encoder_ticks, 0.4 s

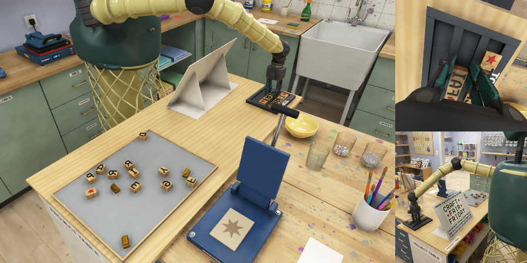R joints 104 -10 46 68 126 55 -25, 797 233 40, 0 0 -100, 100 -8 1, 33. Torso joints 755. Base. Camera 1212 -1015 770, -46 64 -62, 81 58 0
3228,1935,2567,2819,3478,2678,1764,33,755,0,0,2048

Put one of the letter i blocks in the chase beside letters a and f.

3225,1935,2566,2815,3478,2680,1762,24,755,0,0,2048
